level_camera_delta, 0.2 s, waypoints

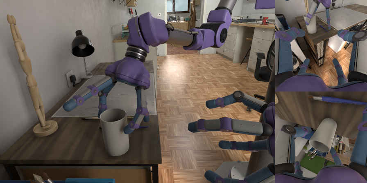R -83 263 422, -37 85 -38, 71 0 -70, 95, tips 0 -57 179, 146 0 157, 0 58 179, -146 0 157. L 160 267 330, -75 37 55, 21 -66 73, 144, tips 0 82 179, 82 0 179, 0 -82 179, -82 0 179. Camera 361, -2 39 92, 100 6 0

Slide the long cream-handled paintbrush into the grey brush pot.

R500500500500500500490t500506500i500500500m500495500r501500501 L500500500499500499501t500500500i500500500m500500500r500500500
